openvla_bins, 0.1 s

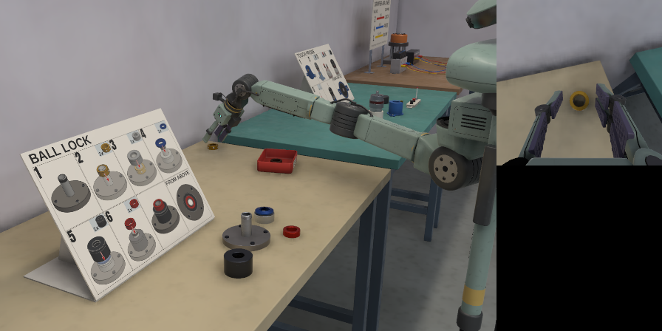R -121 -103 1892, -46 61 65, 67 -24 70, 56. Base. Camera 1423, 0 -95 -32

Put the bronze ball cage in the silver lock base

128 131 128 128 128 128 111 128 128 128
